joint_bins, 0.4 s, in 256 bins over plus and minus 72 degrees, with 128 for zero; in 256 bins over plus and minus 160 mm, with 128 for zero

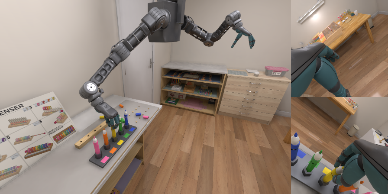R joints -37 40 54 50 98 -69 -98, 91 -753 130, 1 0 -100, 98 19 1, 17, tips 15 28 125, 24 60 125, 6 59 125, -10 40 66. L joints 50 39 -42 118 38 -97 49, 543 168 477, 0 0 -100, -100 0 0, 96, tips 15 12 123, 21 -106 124, 4 -106 125, -13 -107 122. Torso joints 729. Base. Camera 570 -1109 570, -53 73 -43, 81 58 -1

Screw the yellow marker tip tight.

114 109 128 164 109 172 202 0 128 136 127 128 126 127 128 127 127 128 129 126 128 128 128 128 128 128 128 255 128 128 128 128 128 128 128 128 128 128 128 128 127 128 128 128
